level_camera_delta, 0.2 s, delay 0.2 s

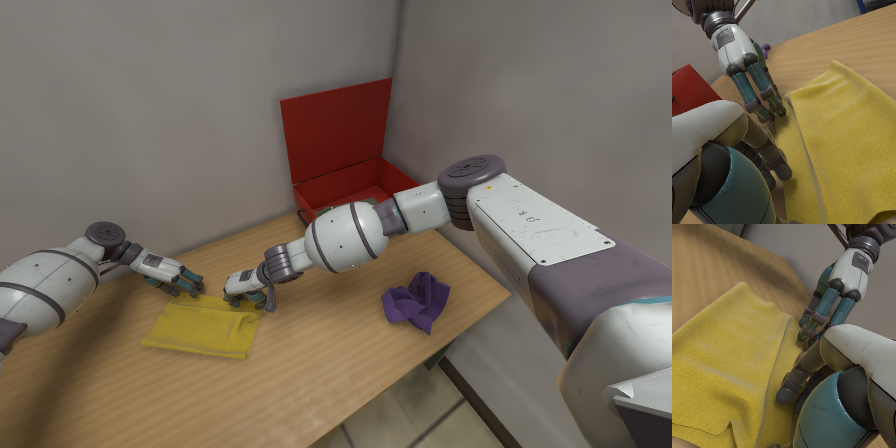R -267 721 384, -10 99 3, -98 -11 19, 43, tips 21 27 153, 30 90 154, 5 90 154. L -472 718 421, 15 99 -1, -99 15 6, 44, tips 23 -25 154, 30 -90 155, 6 -90 155. Base. Head -12 45. Camera 1545, 0 71 71, 100 0 0

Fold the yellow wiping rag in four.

R500505500500500500504t500496500i500500500m500500500 L504504523500496500506t497506500i500500500m500500500 B500500500
